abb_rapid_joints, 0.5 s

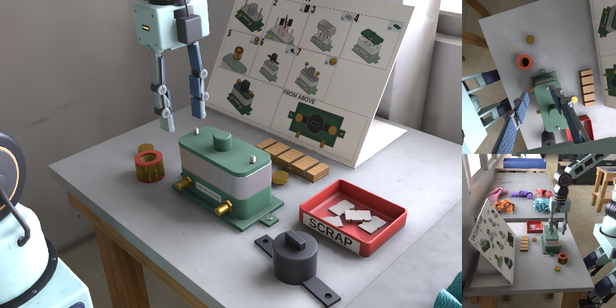R joints -25 3 -14 120 0 57 -79, 387 73 148, 0 -1 -100, 100 0 0, 53. Torso joints 280. Camera -55 -538 513, 57 64 -51, 73 -68 -5
MoveAbsJ [-25.1,3.1,-13.6,120.3,0.4,56.6,-78.6], vmax, fine, tool0;
g_MoveTo 53.1;
Set_torso [279.7];

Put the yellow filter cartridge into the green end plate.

MoveAbsJ [-31.8,9.9,-7.0,126.0,1.4,44.3,-66.4], vmax, fine, tool0;
g_MoveTo 66.2;
